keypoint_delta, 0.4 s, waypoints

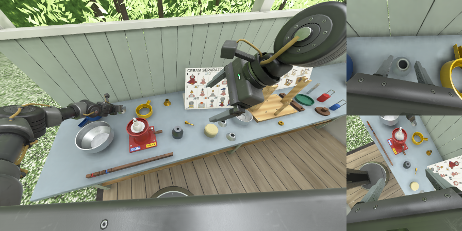R 119 245 252, -42 86 28, 6 -28 96, 110. L -402 649 591, 4 71 70, 100 0 -6, 58. Base. Camera 1449, 0 78 62, 100 0 0

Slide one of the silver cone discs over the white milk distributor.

R500500500500500500500500500 L499501500461499502541499498 B500500500
